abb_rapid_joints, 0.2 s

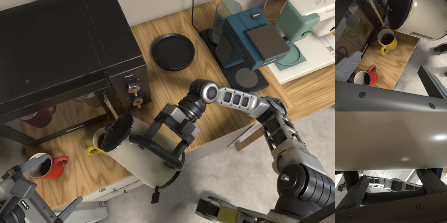R joints 15 54 4 120 123 -62 -90, 395 -173 224, 26 95 -16, -70 8 -71, 92. L joints 113 7 -99 41 139 -82 94, 565 -28 279, 0 -58 -81, -85 43 -31, 110. Torso joints 410. Camera 332 -82 790, 13 -34 -93, -93 -38 1
T_ROB_R: MoveAbsJ [15.2,54.4,4.1,120.4,122.5,-62.2,-89.9], vmax, fine, tool0;
T_ROB_R: g_MoveTo 91.7;
T_ROB_L: MoveAbsJ [113.0,6.9,-98.9,41.5,138.7,-81.9,94.1], vmax, fine, tool0;
T_ROB_L: g_MoveTo 110.0;
Set_torso [410.1];

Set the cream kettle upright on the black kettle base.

T_ROB_R: MoveAbsJ [9.1,54.0,13.8,123.8,122.2,-61.5,-93.9], vmax, fine, tool0;
T_ROB_R: g_MoveTo 110.0;
T_ROB_L: MoveAbsJ [113.0,7.2,-98.9,42.1,138.7,-81.7,94.3], vmax, fine, tool0;
